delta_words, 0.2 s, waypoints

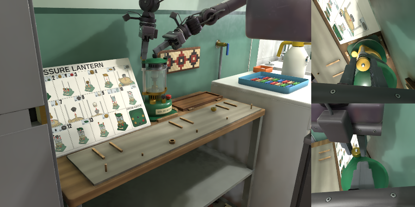R 3 142 1093, -80 49 -36, -41 0 91, 0. L -50 158 1052, -12 99 -2, -18 0 98, 25. Base. Camera 433, 0 33 94, 100 0 0

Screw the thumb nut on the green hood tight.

R right 2 down 6 away 1 tipright 1 L left 1 down 1 cw 53 close 11 B500500500
